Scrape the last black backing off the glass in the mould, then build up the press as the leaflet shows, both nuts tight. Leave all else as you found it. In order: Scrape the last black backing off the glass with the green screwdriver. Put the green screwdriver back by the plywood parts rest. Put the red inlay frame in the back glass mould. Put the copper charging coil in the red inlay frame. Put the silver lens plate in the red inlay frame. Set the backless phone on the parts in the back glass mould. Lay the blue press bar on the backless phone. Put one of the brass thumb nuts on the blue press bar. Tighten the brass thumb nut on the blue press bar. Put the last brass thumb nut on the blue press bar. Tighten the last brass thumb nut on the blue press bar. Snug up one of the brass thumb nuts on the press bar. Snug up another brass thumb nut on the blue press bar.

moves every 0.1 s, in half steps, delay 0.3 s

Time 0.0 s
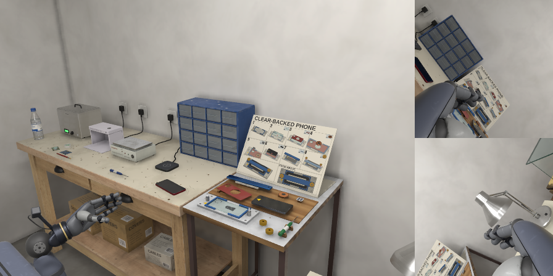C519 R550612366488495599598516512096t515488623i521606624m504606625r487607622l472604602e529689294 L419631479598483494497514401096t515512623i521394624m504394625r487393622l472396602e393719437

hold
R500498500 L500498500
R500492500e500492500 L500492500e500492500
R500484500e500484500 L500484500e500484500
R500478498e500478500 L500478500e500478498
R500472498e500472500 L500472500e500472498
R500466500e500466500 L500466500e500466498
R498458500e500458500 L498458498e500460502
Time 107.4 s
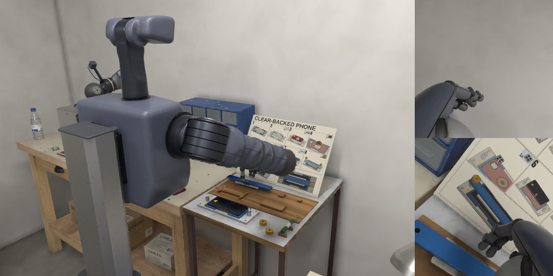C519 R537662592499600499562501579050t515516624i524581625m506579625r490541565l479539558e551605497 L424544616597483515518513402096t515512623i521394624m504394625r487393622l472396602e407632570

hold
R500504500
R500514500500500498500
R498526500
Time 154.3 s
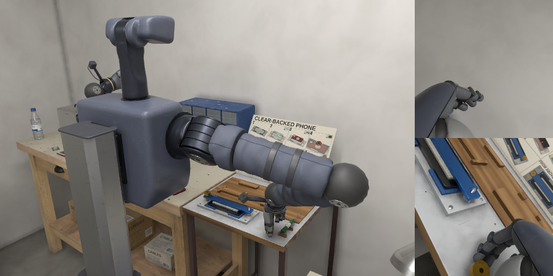C519 R546671503500600500514500599021t514527624i524561626m506563625r490540559l479540553e569584413 L424544616597483515518514403096t515512623i521394624m504394625r487393622l472396602e407632570

R478434541500504500500t502514497i499492498m500494498r500501499l500501499
R468456561500506500500
R461482578498508500500t503515496i498492497r500501499
R457498584500508500500e520552601
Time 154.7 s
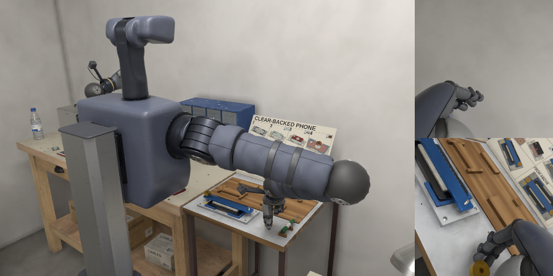C519 R543661507500600500515500599021t514527624i524561626m506563625r490542557l478541552e570583415 L424544616597483515518514403096t515512623i521394624m504394625r487393622l472396602e407632570

R459504578500508500500
R468510557500506500500
R479514535
R491510514
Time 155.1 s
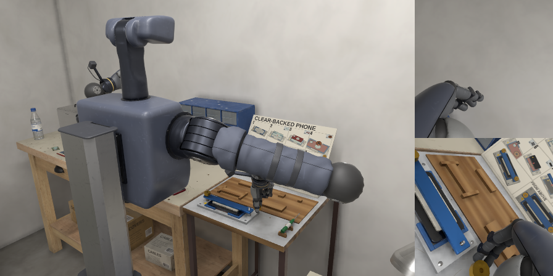C519 R535657523500600500520500598020t515527624i524562626m506563625r490543556l478542551e573593435 L425544616597483515518513403096t515512623i521394624m504394625r487393622l472396602e407632570

hold
hold
R500500500
hold
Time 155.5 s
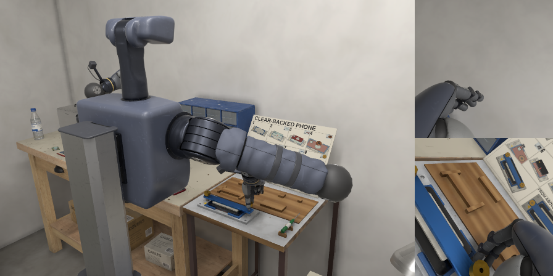C519 R531660530500600500522500597020t515527624i524562626m506563625r490543556l478542551e573597441 L424544616597483515518514403096t515512623i521394624m504394625r487393622l472396602e407632570

R498506500
R500512500500502502500
R500512500500504502500
R500508500502508500500
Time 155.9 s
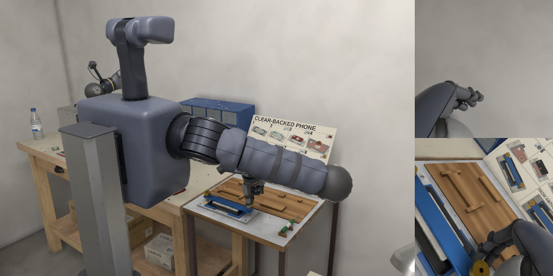C519 R531660530500600500522500597020t515527624i524562626m506563625r490543556l478542551e573598441 L424544616597483515518514403096t515512623i521394624m504394625r487393622l472396602e407632570

R500504500502516500500
R500500500500524500500
R500500500500530500500
R500502500500532500500
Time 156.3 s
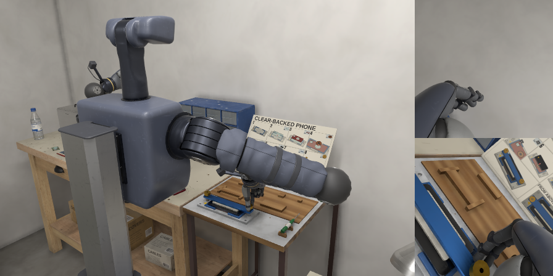C519 R531662530499600501529499596020t515527624i524561625m506563625r490543556l478542551e572600441 L424544616597483515518514403096t515512623i521394624m504394625r487393622l472396602e407632570

R500500500500532500500
R500500500498530500500e493516524
R500502500498524500500
R500500500500516498500
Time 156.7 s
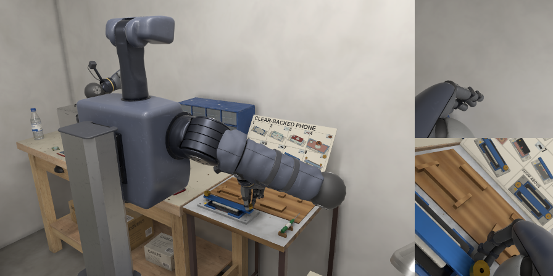C519 R531662530499600501551500586020t514527624i524561625m506563625r490543556l478542551e570605445 L424544616597483515518514403096t515512623i521394624m504394625r487393622l472396602e407632570

R500500500500508498500
hold
hold
R502502502t501507498i499496499m500497499
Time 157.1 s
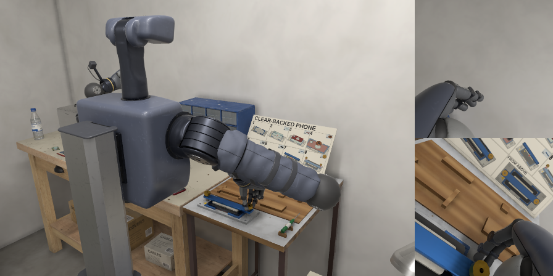C519 R531662530500600501562500579020t514527624i524561625m506563625r490543556l478542551e569607448 L424544616597483515518514403096t515512623i521394624m504394625r487393622l472396602e407632570

Rt499500500i500499500m500499500
R504502504t500499500i500502500m500502500
R506502506t500498500i500503500m500503500
R506502506t501498500i500505500m500505500
R506502506t501495500i500510500m500509500r500499502l500499501
R506502508t501487499i500517500m500516500r500497503l501497503
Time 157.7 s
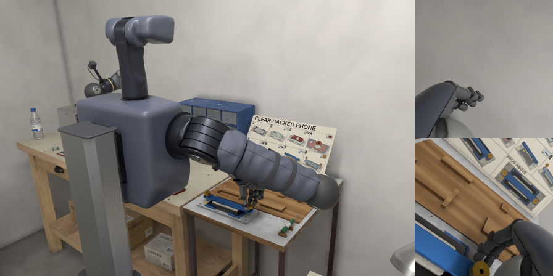C519 R531662531500600501561500579025t514523624i524562625m506564625r490543556l478542551e569607449 L424544616597483515518514403096t515512623i521394624m504394625r487393622l472396602e407632570

R506500508t501477499i500523500m500522500r500498506l501498505
R506500508t501477499i500520500m500519500r500499504l500499503
R504500508t500491500r500500503l500500502
R504500506t500501500r500500502l500500502
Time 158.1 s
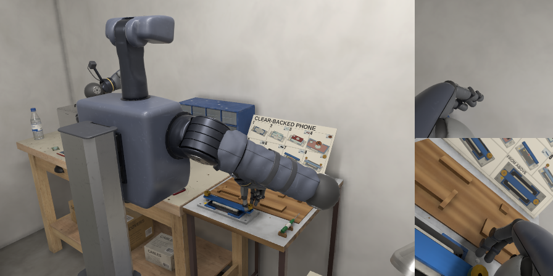C519 R533663532500600500562500579050t515512624i524577626m506578625r490540559l479539553e569607449 L424544616597483515518514403096t515512623i521394624m504394625r487393622l472396602e407632570

R504500504r500500502
R504500504m500501500r500500502l501500502
R504500504r500500502
R504500504r500500502l500500502
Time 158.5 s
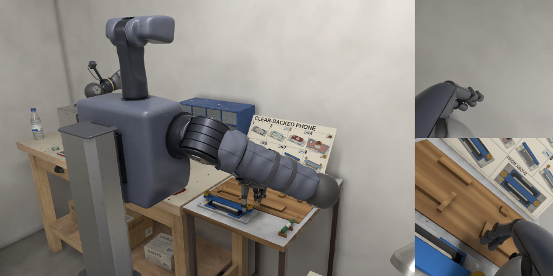C519 R534663534500600501562500579079t515499624i524593626m506593625r490540563l478539557e569607450 L424544616597483515518514403096t515512623i521394624m504394625r487393622l472396602e407632570

R502500504
Rl500500501
R502500502498500500500
hold
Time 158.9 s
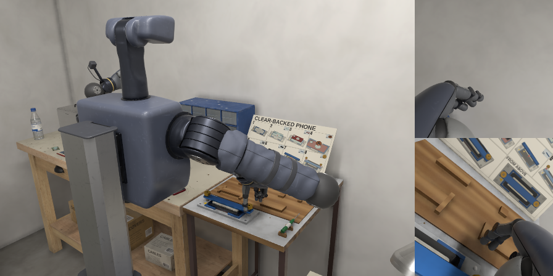C519 R535663535500600501562500579079t515500624i524593626m507593625r490540565l479539559e569607450 L424544616597483515518514403096t515512623i521394624m504394625r487393622l472396602e407632570

R500500500
hold
hold
R503500518
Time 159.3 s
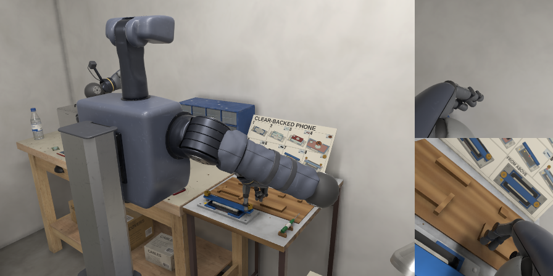C519 R535663535500600500562500579079t515500624i524593626m507593625r490540566l479539559e569607451 L424544616597483515518514403096t515512623i521394624m504394625r487393622l472396602e407632570

R505500534
R505500536
R509498530t500507501
R519500521t498509501
R525500513t496509501e506488504
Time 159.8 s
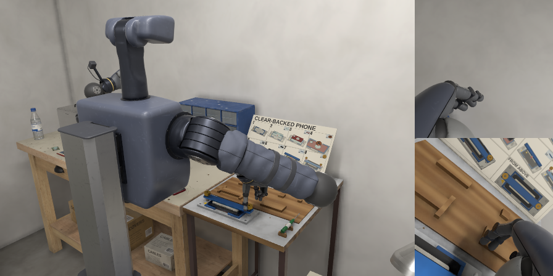C519 R535663539499600499561501579085t516494623i524593626m507593625r490540566l479539559e568608455 L424544616597483515518514403096t515512623i521394624m504394625r487393622l472396602e407632570

R528500501t494509501
R528500491t492507501
R523502483500500498500t490504500
R517502477t489499499
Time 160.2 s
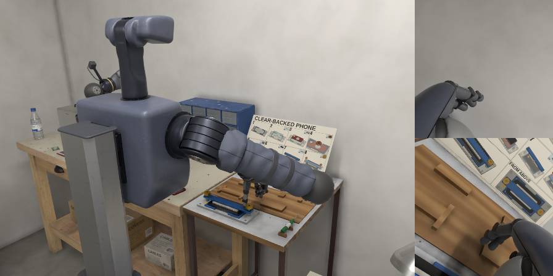C519 R537663543499600500562500579078t521500624i524593626m507593625r490540566l479539559e569606456 L424544616597483515518513403096t515512623i521394624m504394625r487393622l472396602e407632570

R507502476t492496499
R497502476t495493499
R487500482t499493499
R482498489t502493499
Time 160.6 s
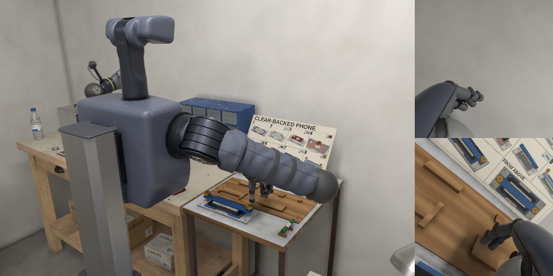C519 R542663540500600500562500578071t512508625i524593626m507593625r490540566l479539559e570605452 L425544616597483515518514402096t515512623i521394624m504394625r487393622l472396602e407632570

R478500497t504492500
R474500505t506492500
R475498515t510493500
R479498523t514497501
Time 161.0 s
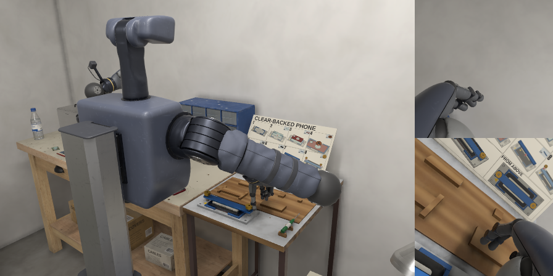C519 R540663537501600500562500579074t506504624i524593626m507593625r490540566l479539559e569606450 L425544616597483515518514402096t515512623i521394624m504394625r487393622l472396602e408632570

R487498529t517501502
R499496532t518506502
R513498528t512511502
R523500515t504511501
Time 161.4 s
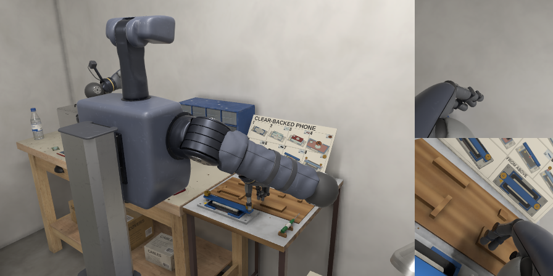C519 R536663538500600499561501579088t507491622i524593626m507593625r490540566l479539559e568608454 L425544615597483515518514403096t515512623i521394624m504394625r487393622l472396602e407632570

R524500501t499507501
R522498491t495502500e510484488
R517498485t493500500
R513500481t491497500
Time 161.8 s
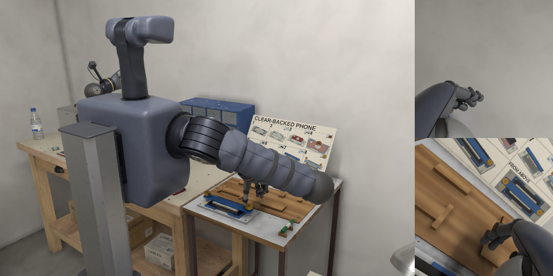C519 R538663543500600500562500579078t524501624i524593626m507593625r490540566l479539559e568607455 L424544617597483515518513402096t515512623i521394624m504394625r487393622l472396602e407632570

R505502476t489494500
R499504472t487491499
R487504474t488488498
R477502483t493485498
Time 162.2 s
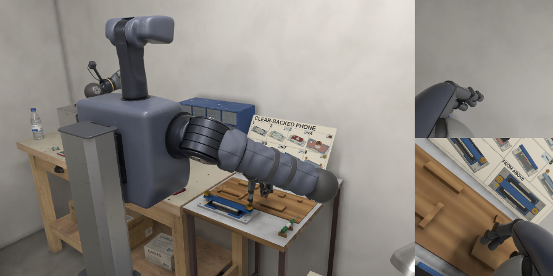C519 R542662541500600500562500578070t523509625i524593626m507593625r490540566l479539559e570605452 L424544617597483515518513402096t515512623i521394624m504394625r487393622l472396602e407632570

R474502495t499486498
R472500505t503490499
R474500513t507494500
R481500521t510498501
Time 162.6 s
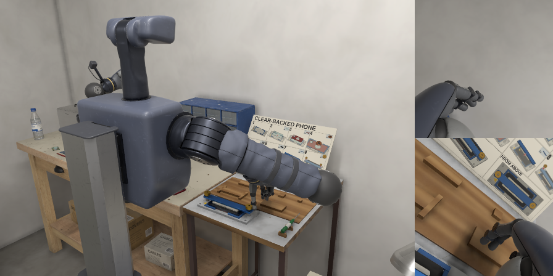C519 R540663537500600500562500578077t506501624i524593626m507593625r490540566l479539559e569605450 L425544616597483515518514402096t515512623i521394624m504394625r487393622l472396602e408632570

R489498524t513502502
R499498528t514507502
R513500526t511511502
R523500517t504513501
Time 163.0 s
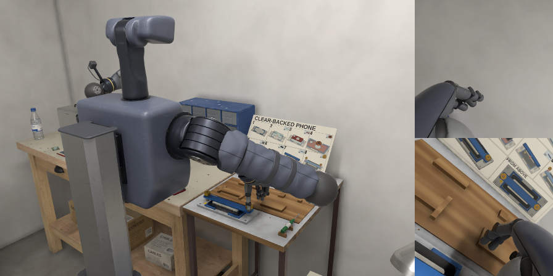C519 R536663538500600499561500579090t506489622i524593626m507593625r490540566l479539559e568607454 L425544615597483515518514403096t515512623i521394624m504394625r487393622l472396602e407632570

R526500505t499511501
R524500493t496507501
R519500483t493504501
R513500479t492500500
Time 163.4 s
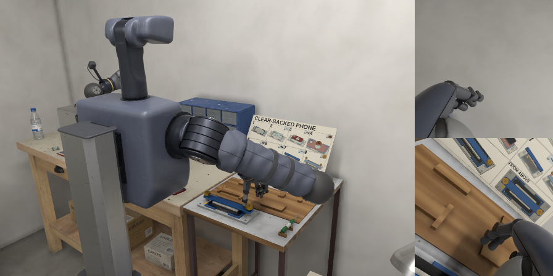C519 R538663543500600500562500579079t523499624i524593626m507593625r490540566l479539559e568607456 L424544617597483515518513402096t515512623i521394624m504394625r487393622l472396602e407632570

R505502476t490497500
R497502476t491493499
R487502478t493490499
R479502485t496487499e502498498
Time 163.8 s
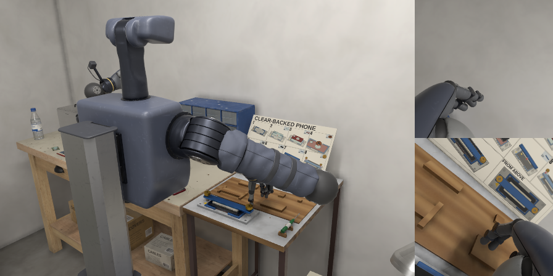C519 R542662540500600500562500578069t520509625i524593626m507593625r490540566l479539559e569605451 L424544616597483515518513403096t515512623i521394624m504394625r487393622l472396602e407632570

R474502493t500486499
R472500503t504488499
R478500505t508490499
Rt512495500
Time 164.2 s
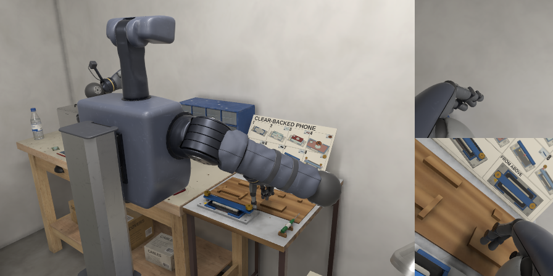C519 R540663537501600500562500578074t507505624i524593626m507593625r490540566l479539559e570605450 L425544616597483515518514402096t515512623i521394624m504394625r487393622l472396602e408632570

Rt513500501
Rt513503501
Rt512505501
Rt511507501
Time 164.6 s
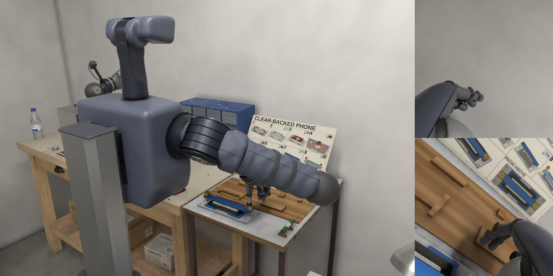C519 R538663537500600500562500579086t508493622i524593626m507593625r490540566l479539559e569606451 L425544616597483515518514402096t515512623i521394624m504394625r487393622l472396602e407632570

Rt509508501
Rt507509501
Rt504510501
Rt502511501
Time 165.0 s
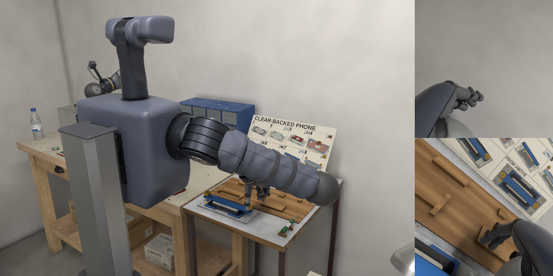C519 R537663536500600499561500579085t517493623i524593626m507593625r490540566l479539559e569606451 L424544616597483515518514403096t515512623i521394624m504394625r487393622l472396602e407632570

R501500514t499512501
R497500522t498513501
R499498526t496513501
R505498526t495513501
